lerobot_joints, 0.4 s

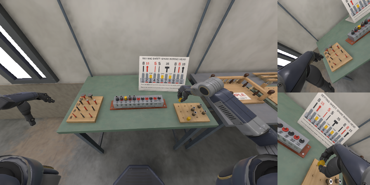R joints 67 68 -78 104 53 -74 30, 516 -285 143, 0 1 -100, 100 4 0, 13, tips 15 30 124, 24 58 125, 6 58 125, -10 41 57, -22 41 51. L joints 92 62 -41 112 74 -106 -1, 349 437 255, 0 0 -100, -100 0 0, 96, tips 15 12 123, 21 -106 124, 4 -106 125, -13 -107 122, -28 -104 102. Torso joints 613. Base. Head 0 46. Camera 113 0 616, 70 0 -72, 0 -100 0
{"right_j1.pos": 67.3, "right_j2.pos": 68.2, "right_j3.pos": -77.6, "right_j4.pos": 104.4, "right_j5.pos": 53.4, "right_j6.pos": -73.9, "right_j7.pos": 29.6, "right_grip.pos": 14, "right_thumb_x.pos": 15.0, "right_thumb_y.pos": 29.7, "right_thumb_z.pos": 123.8, "right_index_x.pos": 23.6, "right_index_y.pos": 57.5, "right_index_z.pos": 125.2, "right_middle_x.pos": 6.0, "right_middle_y.pos": 58.3, "right_middle_z.pos": 125.2, "right_ring_x.pos": -10.2, "right_ring_y.pos": 41.4, "right_ring_z.pos": 56.6, "right_little_x.pos": -21.7, "right_little_y.pos": 41.2, "right_little_z.pos": 51.2, "left_j1.pos": 92.3, "left_j2.pos": 62.3, "left_j3.pos": -40.9, "left_j4.pos": 112.4, "left_j5.pos": 73.9, "left_j6.pos": -105.8, "left_j7.pos": -0.8, "left_grip.pos": 100, "left_thumb_x.pos": 15.0, "left_thumb_y.pos": 12.0, "left_thumb_z.pos": 123.1, "left_index_x.pos": 21.1, "left_index_y.pos": -105.7, "left_index_z.pos": 124.2, "left_middle_x.pos": 4.0, "left_middle_y.pos": -106.2, "left_middle_z.pos": 125.3, "left_ring_x.pos": -12.6, "left_ring_y.pos": -106.9, "left_ring_z.pos": 121.5, "left_little_x.pos": -28.1, "left_little_y.pos": -104.4, "left_little_z.pos": 102.2, "t1.pos": 612.9, "forward.pos": 0.0, "left.pos": 0.0, "turn_left.pos": 0.0, "pan.pos": -0.2, "tilt.pos": 45.7}

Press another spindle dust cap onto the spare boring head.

{"right_j1.pos": 50.3, "right_j2.pos": 70.2, "right_j3.pos": -77.9, "right_j4.pos": 103.2, "right_j5.pos": 46.8, "right_j6.pos": -78.9, "right_j7.pos": 45.1, "right_grip.pos": 0, "right_thumb_x.pos": 16.0, "right_thumb_y.pos": 45.2, "right_thumb_z.pos": 119.3, "right_index_x.pos": 22.4, "right_index_y.pos": 50.2, "right_index_z.pos": 122.6, "right_middle_x.pos": 5.7, "right_middle_y.pos": 51.0, "right_middle_z.pos": 122.1, "right_ring_x.pos": -10.0, "right_ring_y.pos": 42.6, "right_ring_z.pos": 55.8, "right_little_x.pos": -21.3, "right_little_y.pos": 41.3, "right_little_z.pos": 51.2, "left_j1.pos": 92.4, "left_j2.pos": 62.2, "left_j3.pos": -40.9, "left_j4.pos": 112.4, "left_j5.pos": 73.9, "left_j6.pos": -105.8, "left_j7.pos": -0.9, "left_grip.pos": 100, "left_thumb_x.pos": 15.0, "left_thumb_y.pos": 12.0, "left_thumb_z.pos": 123.1, "left_index_x.pos": 21.1, "left_index_y.pos": -105.6, "left_index_z.pos": 124.2, "left_middle_x.pos": 4.0, "left_middle_y.pos": -106.2, "left_middle_z.pos": 125.3, "left_ring_x.pos": -12.6, "left_ring_y.pos": -106.9, "left_ring_z.pos": 121.5, "left_little_x.pos": -28.2, "left_little_y.pos": -104.4, "left_little_z.pos": 102.2, "t1.pos": 613.3, "forward.pos": 0.0, "left.pos": 0.0, "turn_left.pos": 0.0, "pan.pos": -0.2, "tilt.pos": 45.8}
